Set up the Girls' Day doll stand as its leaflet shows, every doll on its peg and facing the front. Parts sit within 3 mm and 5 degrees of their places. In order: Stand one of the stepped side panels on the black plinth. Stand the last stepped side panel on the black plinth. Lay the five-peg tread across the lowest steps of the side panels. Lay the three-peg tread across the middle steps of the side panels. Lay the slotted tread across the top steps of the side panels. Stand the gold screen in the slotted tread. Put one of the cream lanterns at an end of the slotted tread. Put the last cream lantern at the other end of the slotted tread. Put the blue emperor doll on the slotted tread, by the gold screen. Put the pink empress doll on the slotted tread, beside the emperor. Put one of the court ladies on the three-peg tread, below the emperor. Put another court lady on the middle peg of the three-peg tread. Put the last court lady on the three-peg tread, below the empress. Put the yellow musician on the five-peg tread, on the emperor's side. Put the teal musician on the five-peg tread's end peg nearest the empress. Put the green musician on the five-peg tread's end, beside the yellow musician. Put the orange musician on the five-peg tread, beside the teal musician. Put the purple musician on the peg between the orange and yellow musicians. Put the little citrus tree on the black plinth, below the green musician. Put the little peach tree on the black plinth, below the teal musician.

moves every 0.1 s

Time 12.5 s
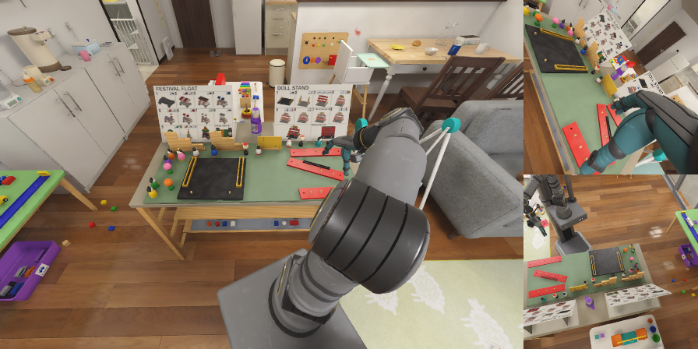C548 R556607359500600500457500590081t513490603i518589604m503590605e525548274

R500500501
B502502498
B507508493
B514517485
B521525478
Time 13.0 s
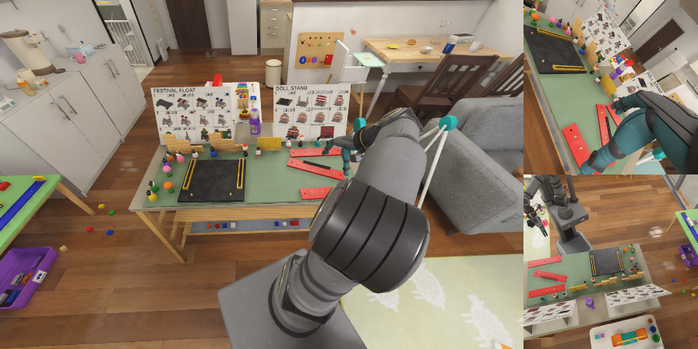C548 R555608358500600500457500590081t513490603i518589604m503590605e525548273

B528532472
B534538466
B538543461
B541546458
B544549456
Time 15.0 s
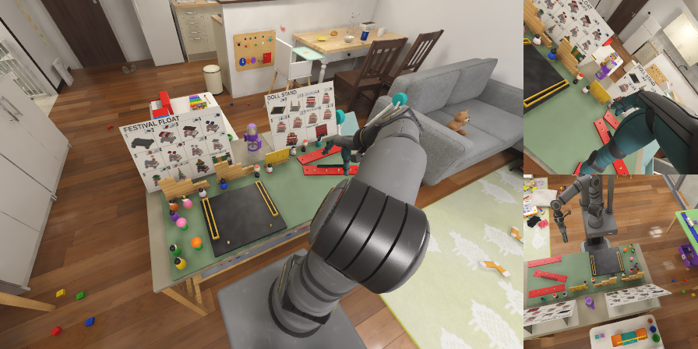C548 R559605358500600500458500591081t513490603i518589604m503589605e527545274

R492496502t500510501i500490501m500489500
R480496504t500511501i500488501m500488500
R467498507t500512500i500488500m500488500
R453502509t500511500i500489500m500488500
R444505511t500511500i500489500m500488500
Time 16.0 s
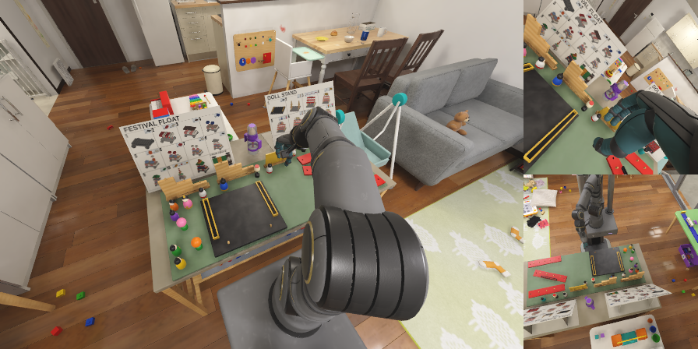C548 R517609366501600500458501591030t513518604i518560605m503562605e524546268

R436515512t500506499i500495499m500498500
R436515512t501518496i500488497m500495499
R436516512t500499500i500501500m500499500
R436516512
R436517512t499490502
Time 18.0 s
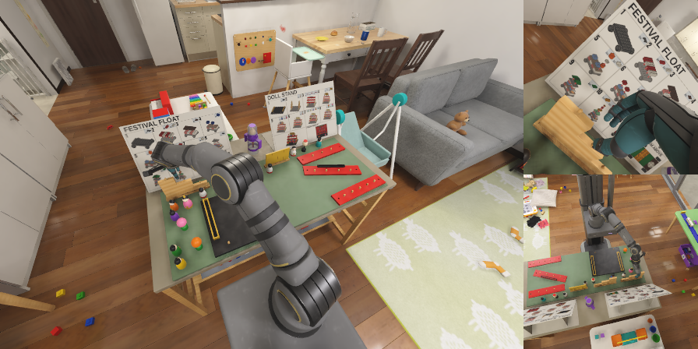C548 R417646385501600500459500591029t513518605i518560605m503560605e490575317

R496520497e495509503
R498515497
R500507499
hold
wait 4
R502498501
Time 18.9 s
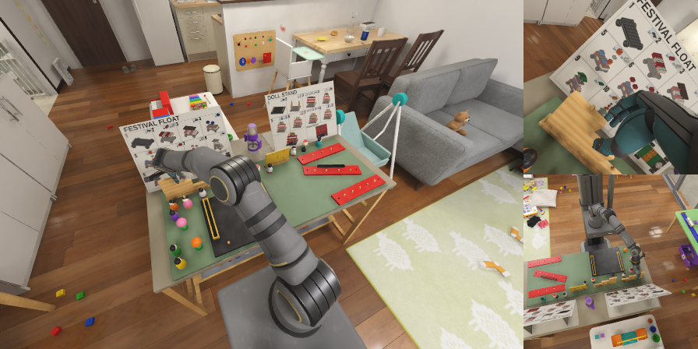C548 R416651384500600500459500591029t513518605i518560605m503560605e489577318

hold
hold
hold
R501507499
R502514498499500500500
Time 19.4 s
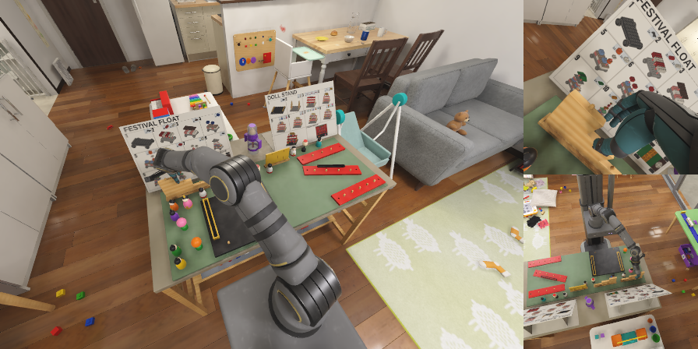C548 R416652384500600500459500591029t513518605i518560605m503560605e489577318

R502521498
R502522498
R501520499
R501515500
R501509500
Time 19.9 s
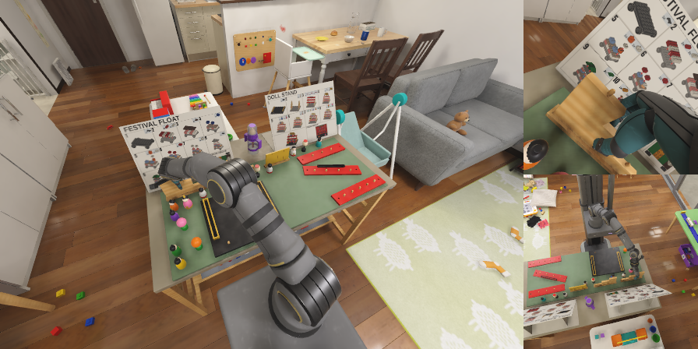C548 R416661383500600499459501591029t513518605i518560605m503560605e487580318

hold
hold
Rt500504500i500497500m500498500
R500499501t500506500i500495500m500495500
Rt500506500i500495500
Rt500505500i500495500m500495500
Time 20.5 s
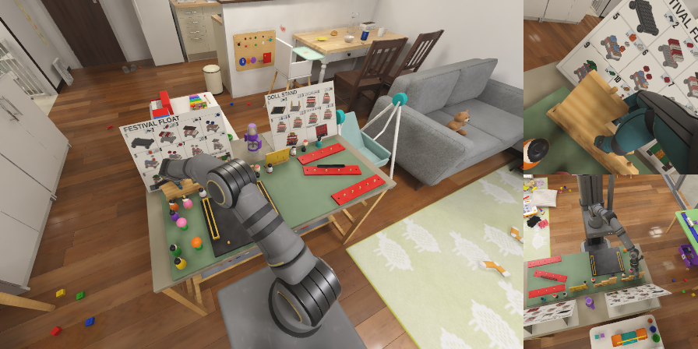C548 R416662383500600499459501591021t513523605i518556605m503556605e486581318

Rt500504500i500495500m500495500
R501499500t500504500i500495500m500495500
Rt500504500i500495500m500495500
Rt500505500i500494500m500495500
Rt500500499i500494500m500495500
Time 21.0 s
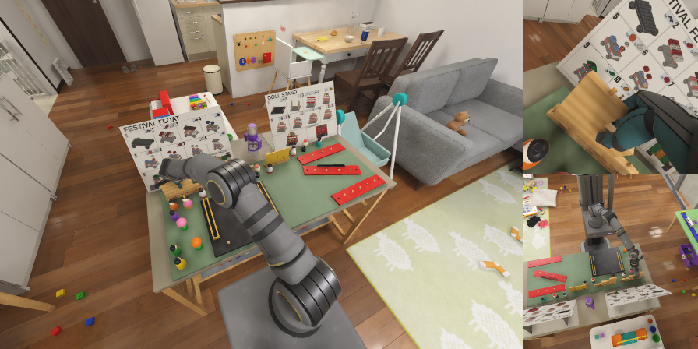C548 R416661383500600499459501591010t513528605i518550606m503550606e487581318

Rt500504499i500498499m500499499
Rt501508498i500497498
Rt501509498
Rt501509498i500496499m500498500
Rt500507498i499495498m500497499
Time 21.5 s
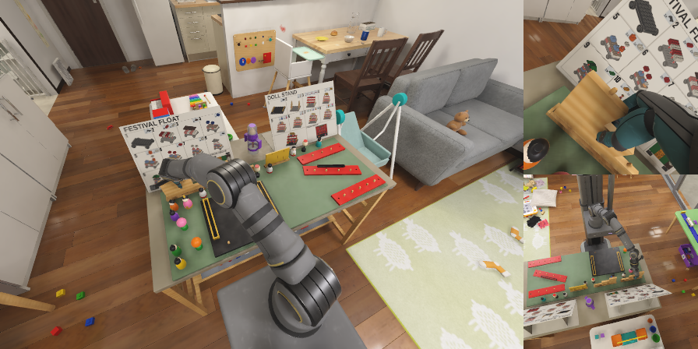C548 R416662383500600499459501591008t513529605i518550606m503550606e487581318

Ri499494498
hold
hold
R501488500
R501476500
R503460499500502500500
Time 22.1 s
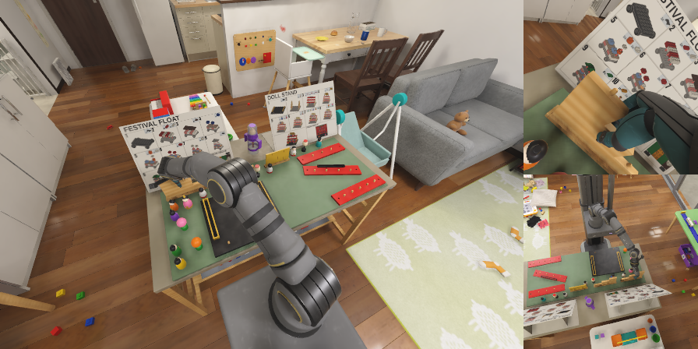C548 R416658383500600499459501591008t513528605i518549605m503550605e487579318

R505451497499506500500
R510450493498512500500
R514455490498518499500
R517466488497521498500
R519475487497523498500
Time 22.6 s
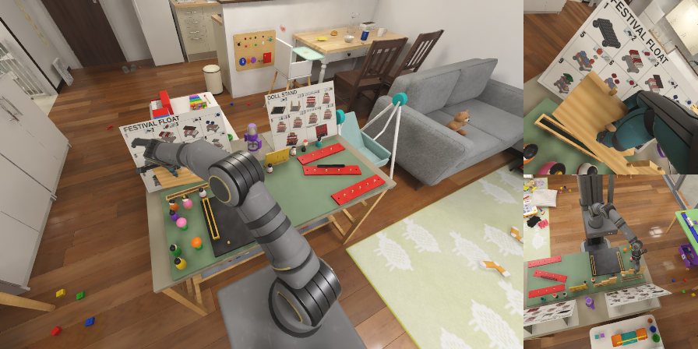C548 R421639380501600497478503597008t513528605i517549605m503550605e490570312

R519483487497523499500
R519486487497523499500
R519490487497523499500
R519493487496523499500
R519495487496523500500
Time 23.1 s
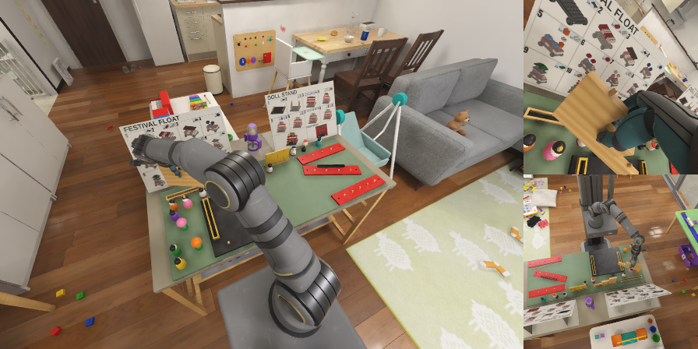C548 R428633374500600493510507599008t513528605i517549605m503550605e491565307

R520497488496523500500
R519499487497523500500
R519501487497523500500
R519502487497523501500e503497500
R520504487497523501500
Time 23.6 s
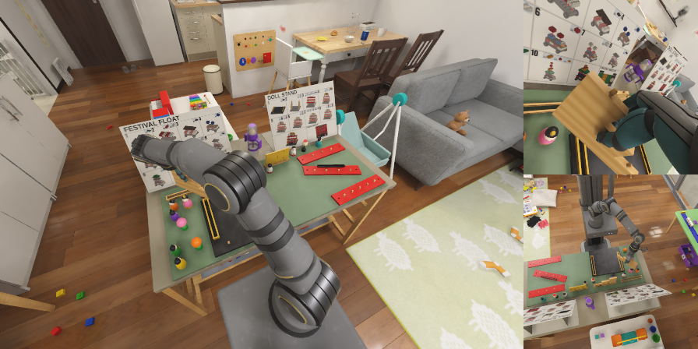C548 R436633368496599488544512589008t513528605i517549605m503550605e491563305

R520506488497523501500
R520507487497523501500
R519509487497523501500
R520512487497523502500
R519515487497523502500
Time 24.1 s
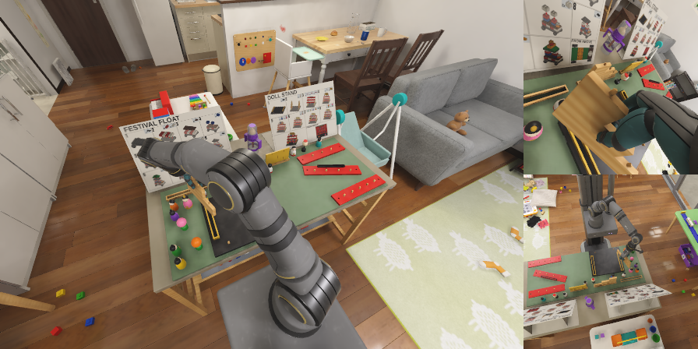C548 R445637361488598486575518564008t513528605i517549605m503550605e493562305

R519518488497522502500
R517523489497520502500
R515527490498516502500
R510528493499511501500
R506525497
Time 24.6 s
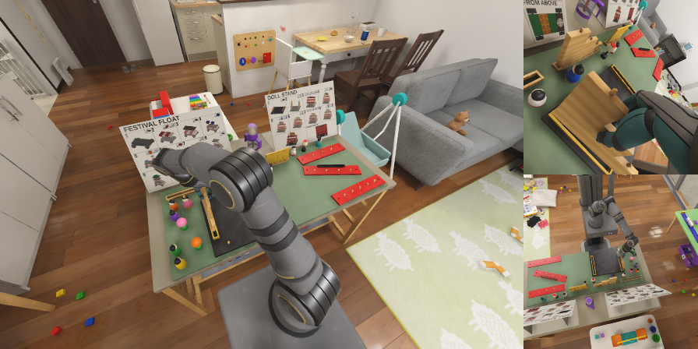C548 R452648356482598488589522540008t513528605i517549605m503550605e494562305

R503517499500502500500
hold
hold
hold
R501501501499500501500
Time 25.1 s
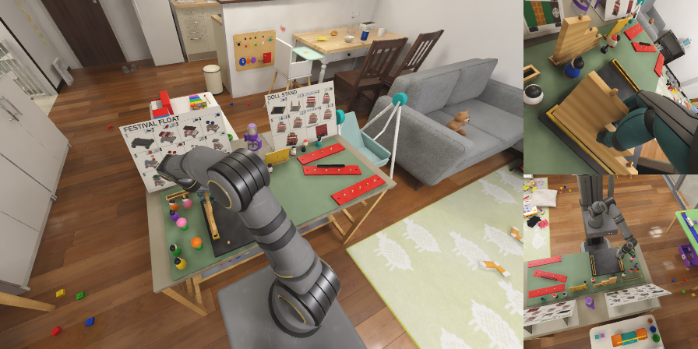C548 R452652356482598488590522538008t513528605i517549605m503550605e493563306

R501504501498501501500
R501506501
R501505501
R501504501
R501503501
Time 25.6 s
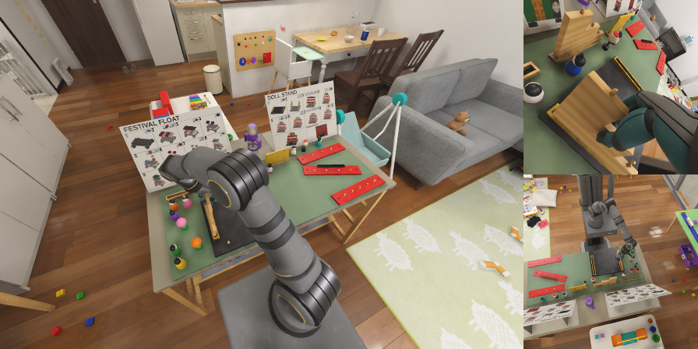C548 R452654356481597486590523537008t513528605i517549605m503550605e492564307

R502502502
R503500502
R503500503500500499500
R502500503
R499500502501500496500
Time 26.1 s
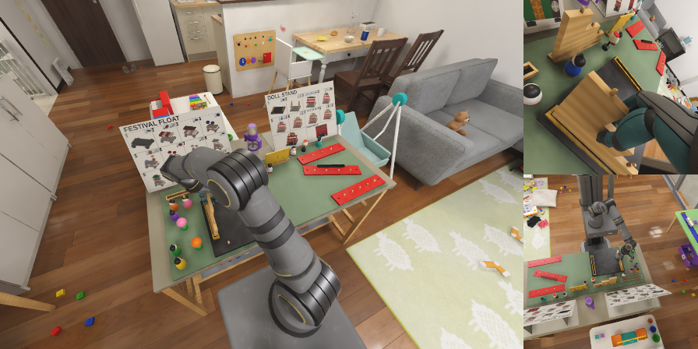C548 R453655357481597486590522537008t513528605i517549605m503550605e492565308

R496500501503500494500
R493501499504500491500
R493502497505500490500
R493503496506500490500
R494504495506500492500
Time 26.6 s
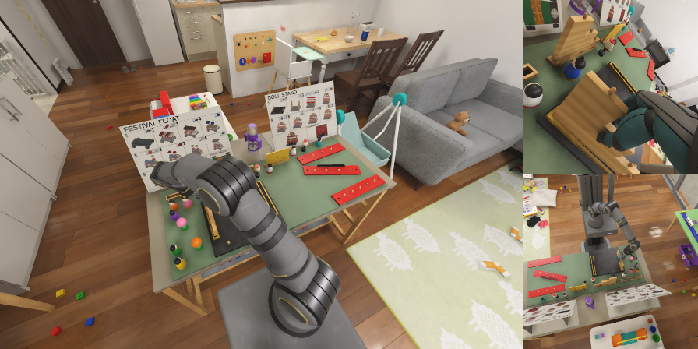C548 R451656357494600492592508538008t512528605i517549605m503550605e486569307

R496505495505500495500
R498505495504500498500
hold
hold
hold
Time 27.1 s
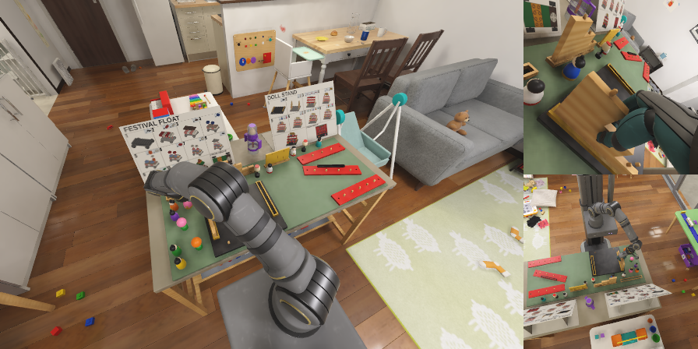C548 R450658355498600498592502538009t512528605i518549606m503550606e483571305

Rt501506498i500496499
Rt500502500i500499500m500499500
Rt500499500i500501500m500501500
Rt500499500i500501500m500502500
Rt500498500i500502500m500502500
Rt500498500i500503500m500503500
Rt500495500i500506500m500505500
Rt500495500i500506500m500506500
hold
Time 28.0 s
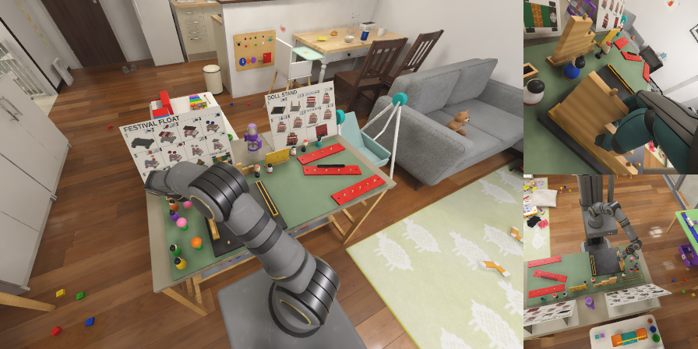C548 R450658355498600498593502538020t512523605i518555606m503556605e483571305

Rm500502500
hold
hold
R501498500
R501490500
R501479500
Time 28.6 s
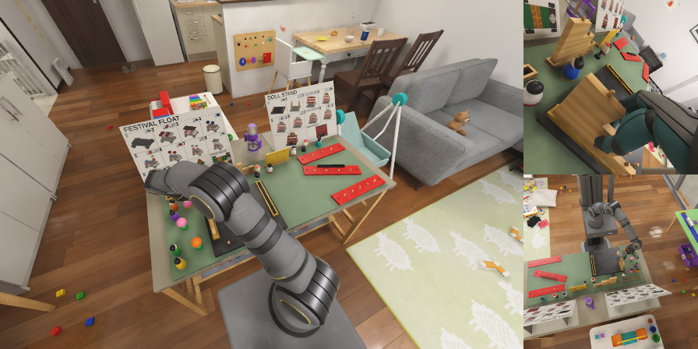C548 R450656355498600498593502538024t512521605i518557606m503558605e484570305

R501466501
R501458501
R501456501
R501460500
R501473500
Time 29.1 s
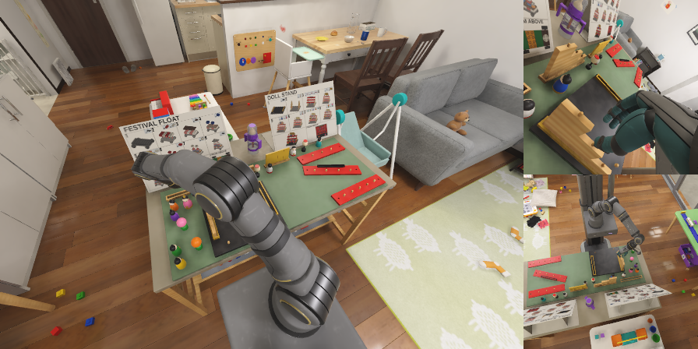C548 R450640355498600498593502538024t512521605i518557606m503558605e488564302

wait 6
R500500501
hold
hold
hold
B500497500
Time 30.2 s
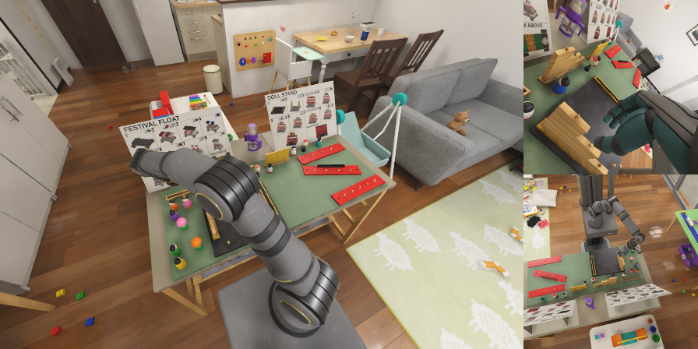C548 R450637355498600498593502538024t512521605i518557606m503558605e488563302

B500487500
B501473499
B501459499
B501449499
B501442499
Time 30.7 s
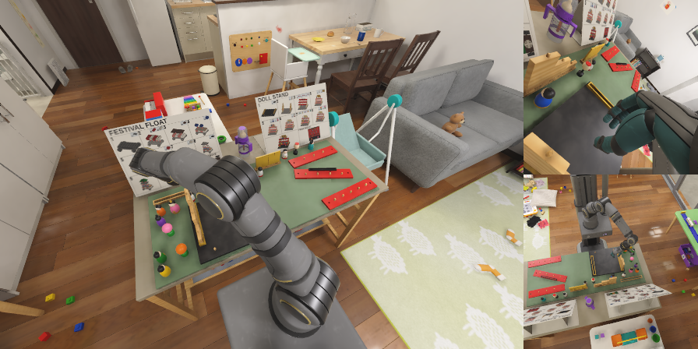C548 R452641357498600498592502538024t512521605i518557606m503558605e491568303

B502439499
B502439499
B501444499
B501452499
B501463499
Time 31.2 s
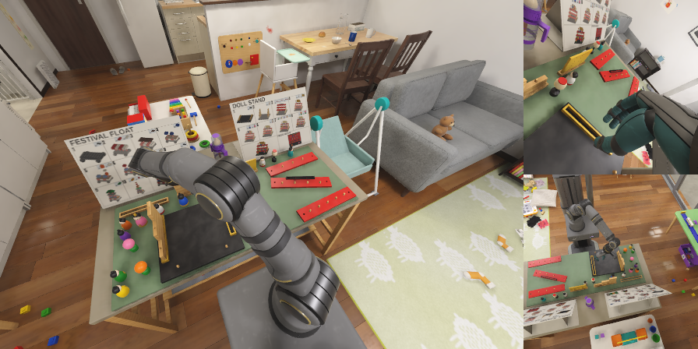C548 R445638357498600498592502539024t512521605i518557606m503558605e486565305

B501476499
B500490500
hold
hold
hold
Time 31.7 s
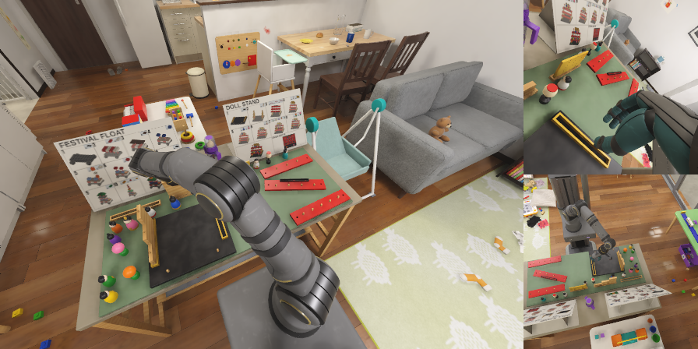C548 R446637353498600498593502537024t512521605i518557606m503558605e484564299

hold
R500496501500499500500t501499500i500501500m500501500
R499492502500497500500t501497500i500503500m500503500
R497489505500493500500
R494489507500489500500
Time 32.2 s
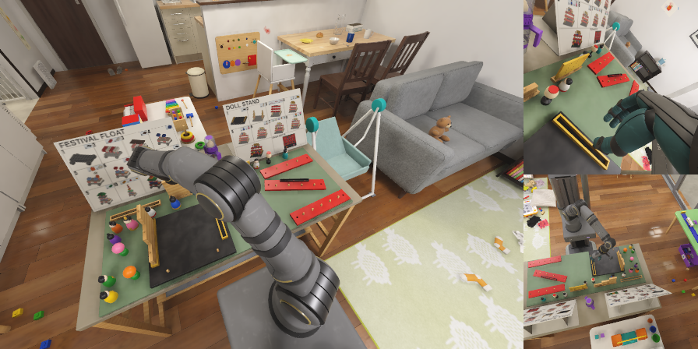C548 R446635353499600498592502539027t513520605i518559606m503559605e485563299

R491490510500485500500
R489492512500482500500
R488494514500479500500
R487496514501478500500
R487497514501478500500
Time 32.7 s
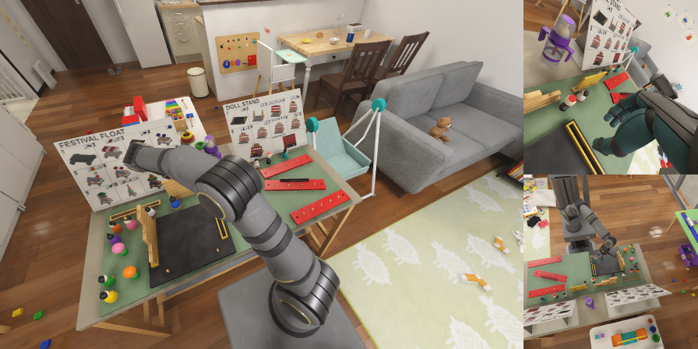C548 R441632359500600498577502564030t513518605i518560606m503561606e485563299

R487498514501478500500
R487499515500478500500
R487501515500477501500
R486502515500477501500
R487502515501478501500
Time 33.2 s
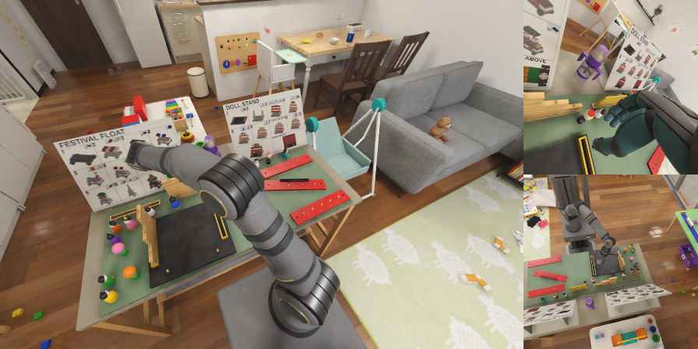C548 R435632365500600498553502585030t513518605i518560606m503561606e486562300

R487503514501478500500
R487504514501478500500
R487504515500478500500
R487505515500478501500
R487505515501477501500
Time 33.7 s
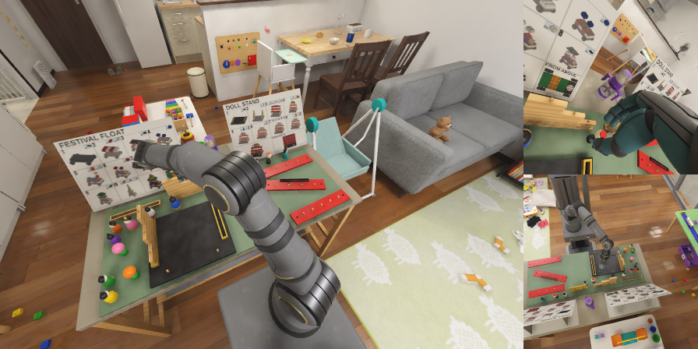C548 R428634372501600499517501598030t513518605i518560606m503561606e487563302

R487506515501477501500
R487508514501478501500
R487509514500478501500
R487511515500478501500
R487513515500478501500
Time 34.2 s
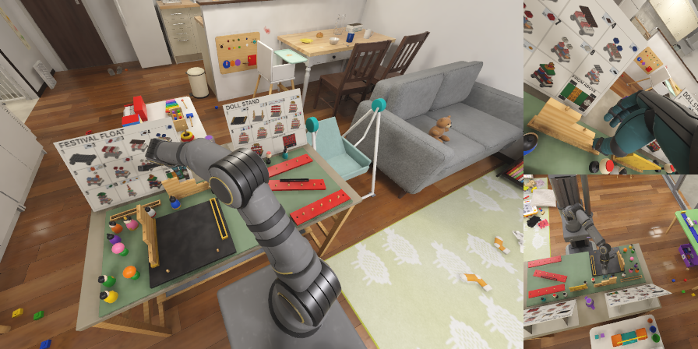C548 R422637378500600499482501598030t513518605i518560606m503561606e488566308

R488517513501480501500
R490519511501483500500
R493520507500488500500
R496519504500493500500
R497520499
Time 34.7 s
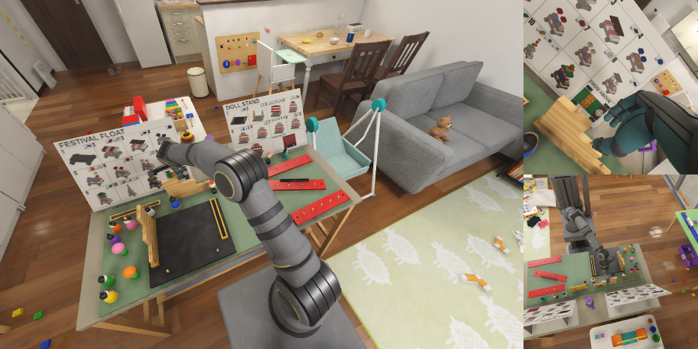C548 R418646383501600500459500591030t513518605i518560606m503561606e488572314

R497520497
R498514497
R499507498
hold
hold
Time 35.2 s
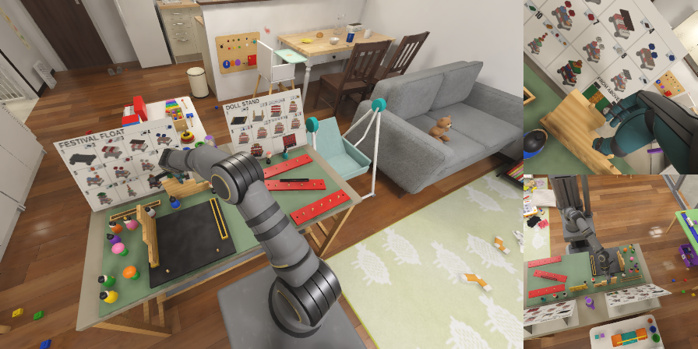C548 R417651382500600500459500591030t513518605i518560606m503561606e486574314

hold
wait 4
R501510499
R501521499499500501500
R501527499
R501524500
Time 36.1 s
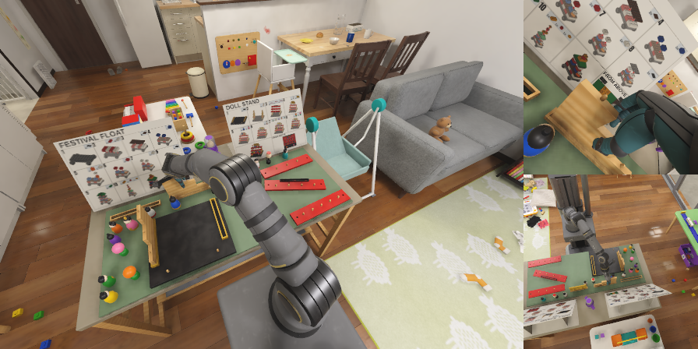C548 R417658381500600499459501591030t513518605i518560606m503561606e485576314

R501515500
hold
hold
Rt500505500i500495500m500497500
Rt500507500i500493500m500494500
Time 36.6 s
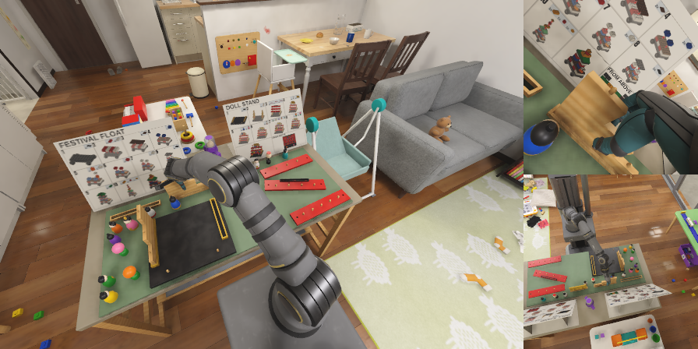C548 R417661381500600499459500591026t513520605i518558606m503559606e484577315

Ri500493500
Rt500506500i500493500m500494500
Rt500505500i500493500m500494500
Rt500506500i500493500m500494500
Rt500506499i500492499m500494499
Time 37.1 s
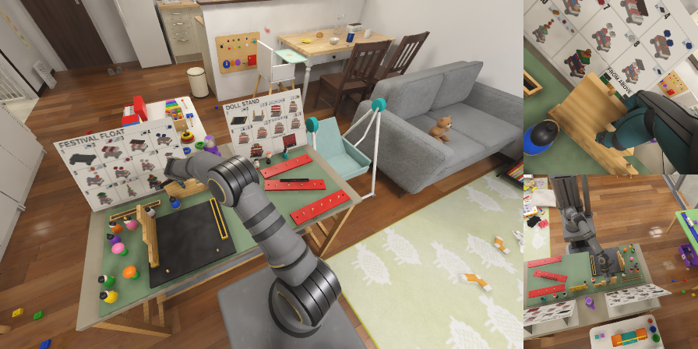C548 R417661381500600499459500591010t513527605i518550606m503551606e484577315

Rt500501499i500498499m500494499
Rt500505498i500495498m500499499
Rt500510497i499493498m500499499
hold
hold
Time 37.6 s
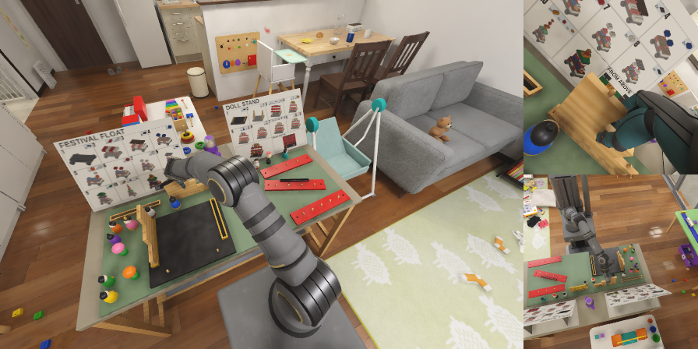C548 R417661381500600499459500591008t513528605i518548607m503549605e484577315

R501488500
R501475500e508491501
R502459500500501500500e513484497
R504448499500504500500e514480494
R509443495499510499500
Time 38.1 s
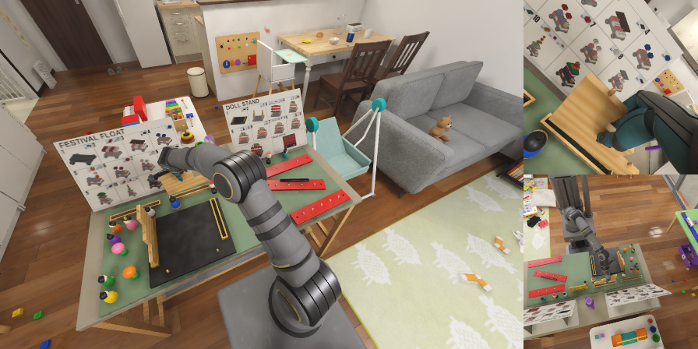C548 R417647381500600499462500592008t512528605i517548607m503550605e488572314

R514444491498516499500
R518454488497520498500
R521465487496522498500
R522476487496523498500
R522484487496524499500t502509498i500493497
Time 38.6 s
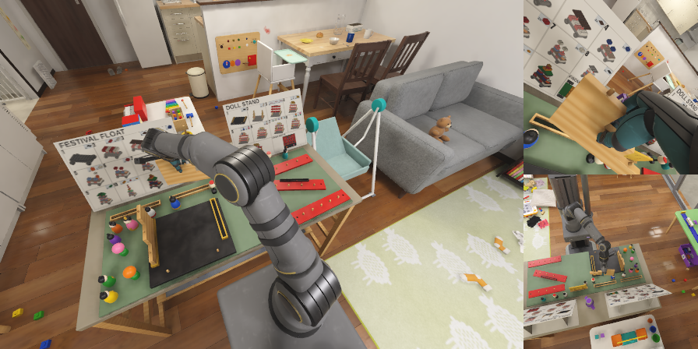C548 R424630376501600495489505599008t512528605i517548607m503550605e491563306

R522490487496524499500
R521493487496524499500
R522496488496524499500
R522499487496523500500
R523502488497523500500
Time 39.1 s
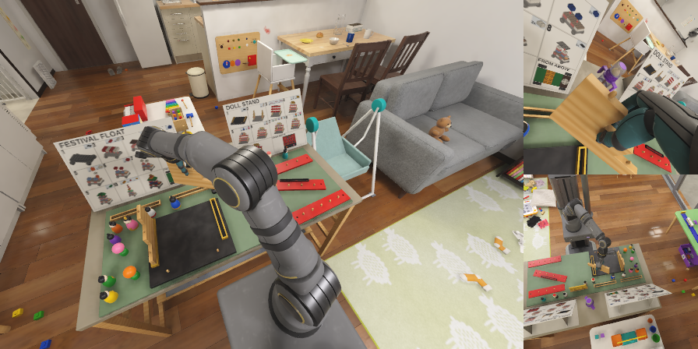C548 R435628369498599489529511595008t512528605i518548606m503550605e492560302

R522503488497523501500
R522505487496524501500
R522507487496524501500
R522509487496523501500
R522512487496523501500
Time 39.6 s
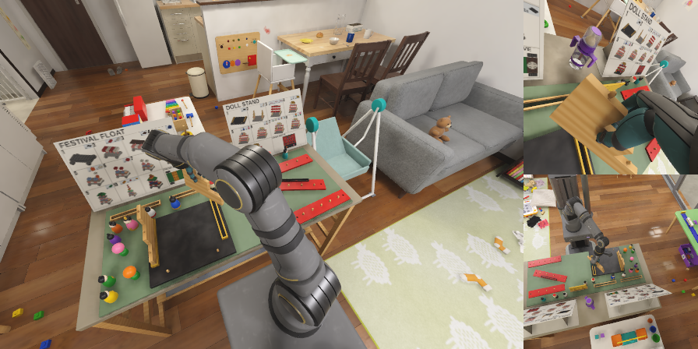C548 R444631363491599486561517578008t512528605i518548606m503550605e493558300

R523514488497523501500
R523517487497524502500
R522520487497523502500
R522524487497523502500
R519528489498520502500
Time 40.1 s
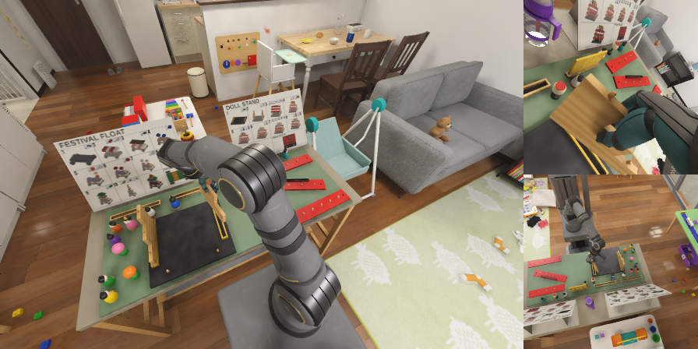C548 R453640357483598486584522550008t512528605i518548606m503550605e495557299

R516531490498517502500
R511531494499511501500
R507528497499506501500t503509497
R503518499
hold
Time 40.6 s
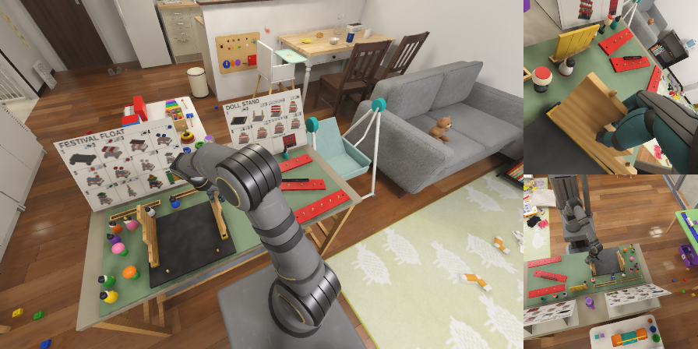C548 R457652354479597487589524538008t514528605i518548606m503550605e493559301

R501501500500500500500
hold
hold
R500501501500501497500
R500503501499502495500
R500505501499502495500
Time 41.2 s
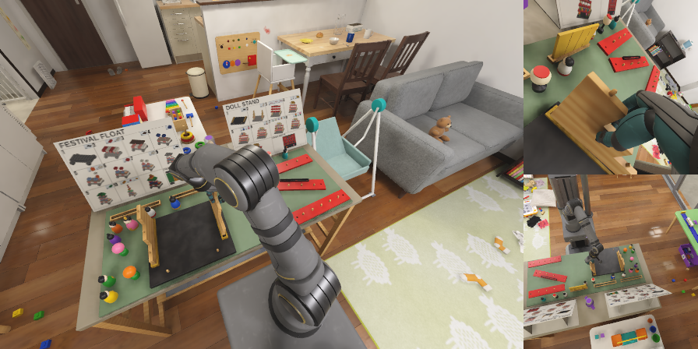C548 R457652354481597487590522538008t514528605i518548606m503549605e492560302

R501505500
R501504500
R501503500
R502502502
R503500503
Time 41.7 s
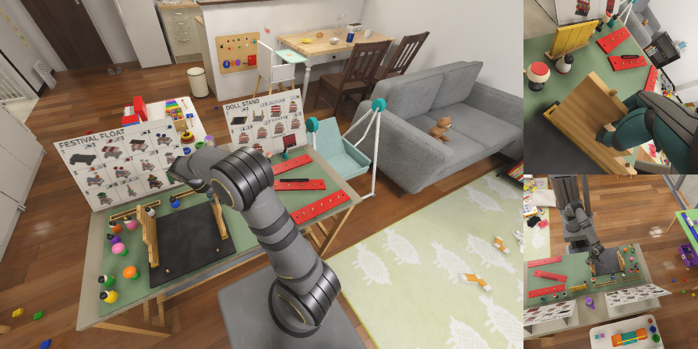C548 R457655354484598487591519536008t514528605i518548606m503549605e490562303

R503500503
R502500503501500499500t501509498m501497499
R499500502502500496500
R496500501503500494500
R494501499504500491500
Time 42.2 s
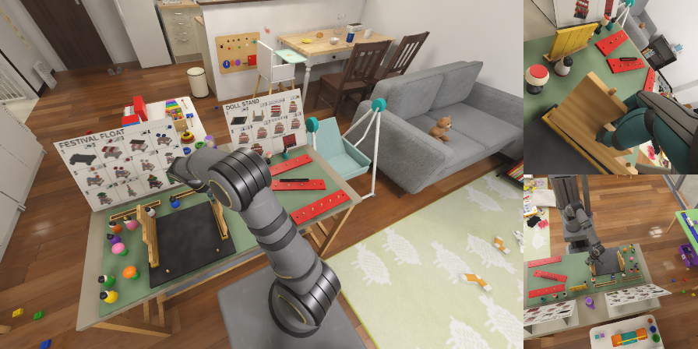C548 R457655355488599489592515537008t513528605i518548606m504549605e489563303

R493502497505500490500
R493504495506500490500e486511500
R494505495506500492500
R496505495505500495500
R498504496504500498500
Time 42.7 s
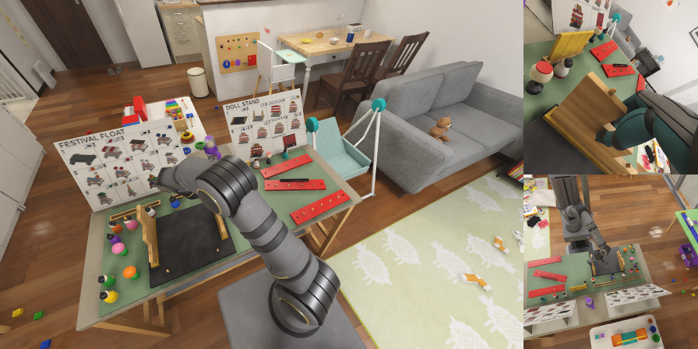C548 R455657354502600497593500537008t513528605i518548606m504549605e483567303

hold
hold
hold
Rt501507498i499495498m500498499
Rt500502500i500498500m500499500
Rt500499500i500501500m500501500
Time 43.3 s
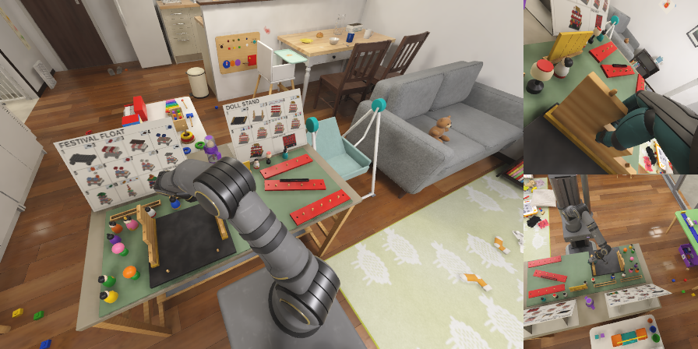C548 R454658353502600499593499537009t513528605i518548606m504549606e483567303

Rt500499500i500501500m500502500
R501500500t500498500i500502500m500502500
Rt500498500i500503500m500503500
Rt500495500i500507500m500506500
Rt500495499i500508499m500506500
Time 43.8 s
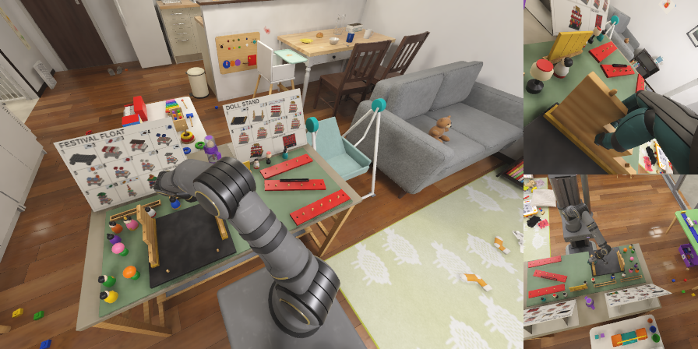C548 R454658353502600499593499537016t513524605i518552606m504553606e483567303

hold
Ri500503499
hold
hold
R501498500
R501490497
